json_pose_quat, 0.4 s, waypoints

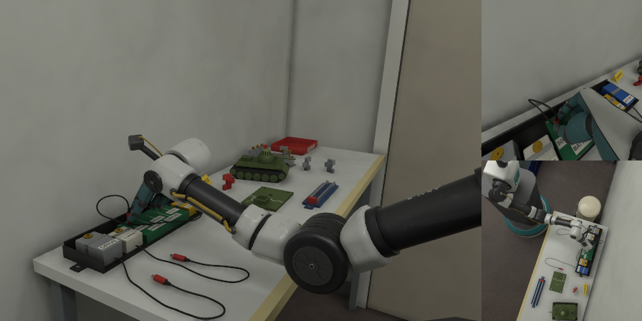R 769 -255 49, 42 35 -84, 64 -77 0, 0, tips 16 37 124, 19 58 126, 6 45 63, -10 43 56, -22 42 51. Base. Camera 190 318 406, 46 -85 -27, -88 -48 3
{"arm": {"position": [0.769, -0.255, 0.049], "rotation": [0.096, -0.902, -0.325, -0.268], "gripper": 0.000, "thumb": [0.016, 0.037, 0.124], "index": [0.019, 0.058, 0.126], "middle": [0.006, 0.045, 0.063], "ring": [-0.010, 0.043, 0.056], "little": [-0.022, 0.042, 0.051]}, "base": [0.000, 0.000, 0.000]}

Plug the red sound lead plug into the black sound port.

{"arm": {"position": [0.769, -0.254, 0.045], "rotation": [0.096, -0.903, -0.325, -0.265], "gripper": 0.004, "thumb": [0.016, 0.034, 0.124], "index": [0.019, 0.061, 0.126]}}
